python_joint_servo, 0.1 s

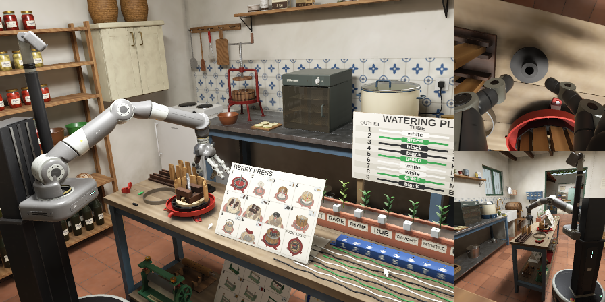R joints -56 57 -23 58 -2 80 32, 565 509 90, 0 0 -100, 94 -33 0, 47, tips 0 -36 176, 30 125 157, 0 34 178, -30 124 157. Torso joints 718. Base. Camera 1148 -1282 799, -24 92 -30, 97 23 -8
arm.servo_j([-0.982, 1.003, -0.397, 1.015, -0.042, 1.400, 0.558])
arm.gripper.move(0.047)
arm.move_thumb(0.000, -0.036, 0.176)
arm.move_index(0.030, 0.125, 0.157)
arm.move_middle(0.000, 0.034, 0.178)
arm.move_ring(-0.030, 0.124, 0.157)
torso.move(0.718)
base.move(0.000, 0.000, 0.000)

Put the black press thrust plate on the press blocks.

arm.servo_j([-0.972, 1.029, -0.381, 1.025, -0.018, 1.353, 0.559])
arm.gripper.move(0.048)
arm.move_thumb(0.000, -0.036, 0.177)
arm.move_middle(0.000, 0.035, 0.178)
arm.move_ring(-0.030, 0.124, 0.156)
